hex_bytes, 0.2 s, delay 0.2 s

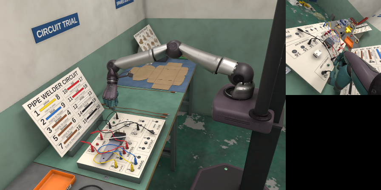R -204 697 1077, -1 100 0, -17 0 -99, 11, tips 18 28 106, 18 66 108, 6 43 76, -10 40 66, -22 39 59. Base. Camera 1591, -3 50 87, 100 7 0

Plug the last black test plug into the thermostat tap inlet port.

8008007F5800800800E1B800800800800800800800800800800800800800800800800800800
